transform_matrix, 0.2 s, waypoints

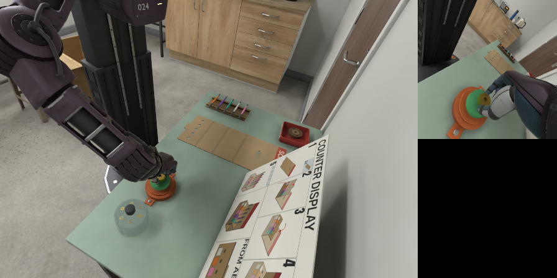R 404 -248 62, 0 0 -100, -27 96 0, 11, tips 12 22 104, 12 55 105, 5 37 59, -8 34 53, -18 33 48. Base. Camera 709 -490 598, -39 60 -70, 78 62 10
matrix: -0.961 -0.275 -0.004 0.404 -0.275 0.961 -0.004 -0.248 0.005 -0.003 -1.000 0.062; gripper: 0.011; thumb: 0.012 0.022 0.104; index: 0.012 0.055 0.105; middle: 0.005 0.037 0.059; ring: -0.008 0.034 0.053; little: -0.018 0.033 0.048
base: 0.000 0.000 0.000

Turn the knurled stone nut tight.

matrix: -0.967 0.254 0.003 0.405 0.254 0.967 -0.002 -0.248 -0.004 -0.001 -1.000 0.063; gripper: 0.000; thumb: 0.014 0.036 0.100; index: 0.015 0.040 0.100; middle: 0.005 0.037 0.056; ring: -0.008 0.034 0.051; little: -0.017 0.033 0.046
